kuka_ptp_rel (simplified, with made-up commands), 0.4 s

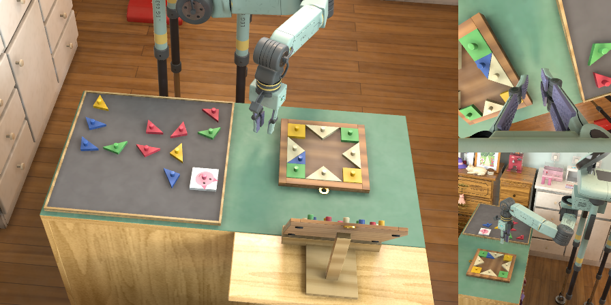R joints -89 98 77 112 78 99 -2, 605 234 818, 1 1 -100, -40 -91 -1, 24. Torso joints 524. Base. Camera 1782 208 2022, -66 -4 -75, -9 100 3

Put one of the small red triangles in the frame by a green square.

PTP_REL {A1 -1.40, A2 0.58, A3 -3.68, A4 15.82, A5 -4.59, A6 -1.58, A7 -9.02}
